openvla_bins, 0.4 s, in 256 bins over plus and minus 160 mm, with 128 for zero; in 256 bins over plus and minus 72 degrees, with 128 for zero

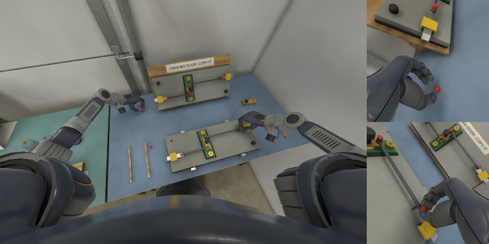R 328 27 686, -6 44 90, -70 -66 28, 5, tips 15 36 124, 24 57 125, 7 56 126, -10 43 56, -22 42 51. L -280 -88 794, 6 44 89, -70 66 -28, 24, tips 15 -27 124, 24 -66 125, 7 -66 126, -10 -40 66, -21 -39 59. Base. Head 0 60. Camera 691, 0 -50 -87

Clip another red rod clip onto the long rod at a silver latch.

128 130 131 128 128 128 33 127 117 131 129 136 130 128 136 130 128 128 128 128 128 128 128 128 128 128 128 128 65 128 128 128 128 128 128 128 128 128 128 128 128 128 128 128 128 128 128 128 128
